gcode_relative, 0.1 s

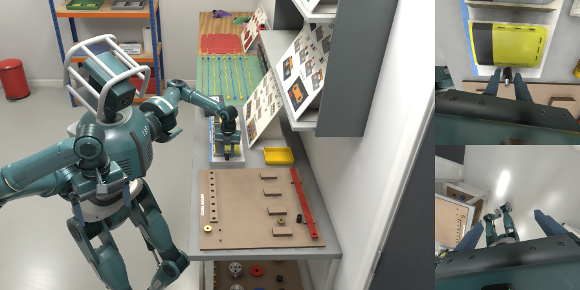R 349 -305 402, 0 0 -100, -30 -95 0, 110. L 186 480 56, 1 -1 -100, 89 46 0, 30. Base. Camera 998 -727 1094, -48 67 -56, 81 59 1

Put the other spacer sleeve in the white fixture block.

T2 G91 G1 X2.2 Y-3.5 Z8.1 A0.0 B0.0 C-0.5 S29.7
